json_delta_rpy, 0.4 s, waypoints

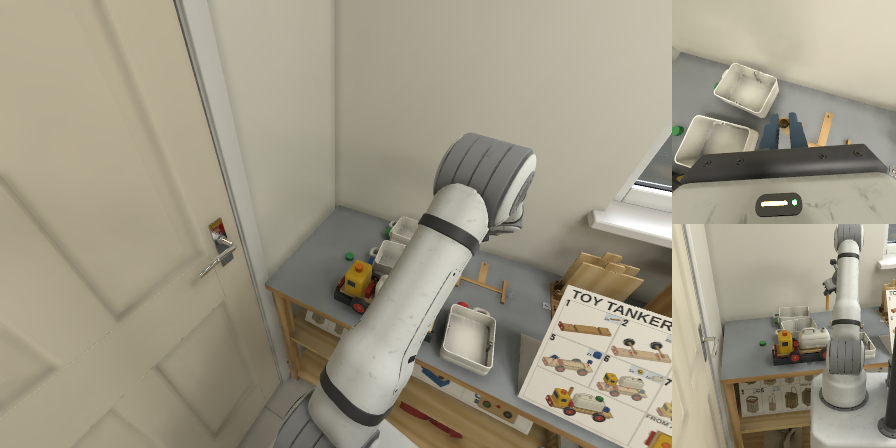R 95 -699 958, 37 -55 -75, -83 -56 -1, 13. Base. Head -51 39. Camera -23 83 1533, 49 -60 -63, -78 -63 0

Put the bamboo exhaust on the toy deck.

{"arm": {"position": {"x": 91.1, "y": 138.7, "z": 20.8}, "rotation": {"roll": 0.1, "pitch": -0.4, "yaw": 10.1}, "grip": 0.06}}
